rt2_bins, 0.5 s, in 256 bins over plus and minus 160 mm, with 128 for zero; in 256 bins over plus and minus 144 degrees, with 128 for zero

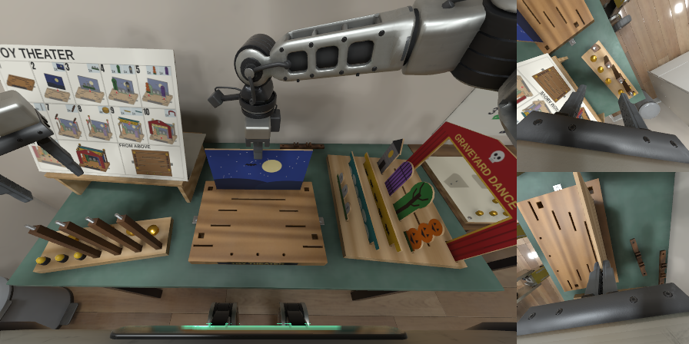R 439 1 192, 0 0 -100, 100 -1 0, 3. L 289 330 286, 0 0 -100, -71 70 0, 60. Base. Head 0 52. Camera 115 0 530, 61 0 -79, 0 -100 0

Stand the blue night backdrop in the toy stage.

0 128 128 126 128 128 128 199 128 128 128 128 128 128 117 128 128 128 128 128
